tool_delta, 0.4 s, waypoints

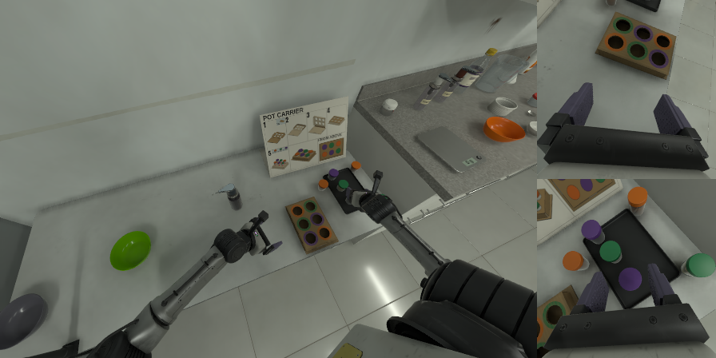R 368 691 365, 7 71 70, 99 0 -10, 62. L 2 678 197, 65 64 40, 52 0 -85, 94. Base. Camera 788, 0 85 53, 100 0 0

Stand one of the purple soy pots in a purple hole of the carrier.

R487501532 L500500500 B500500500
